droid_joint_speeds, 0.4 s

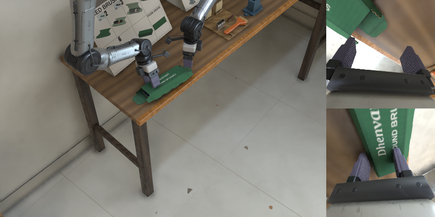R joints 2 19 -103 85 -25 -72 18, 41 -44 43, 37 2 -93, 93 5 37, 50. L joints -15 37 -68 104 -1 -65 -68, 48 165 76, 0 0 -100, -63 78 0, 94. Torso joints 667. Base. Camera 1086 -693 1378, -52 35 -78, 59 81 -3

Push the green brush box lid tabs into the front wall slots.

[0.00, 0.00, 0.00, 0.00, 0.00, 0.00, 0.00, 0.47, -0.35, -0.52, 0.56, -0.13, -0.22, -0.13, 1.25, 0.00, 0.000, 0.000, 0.000, 0.000]
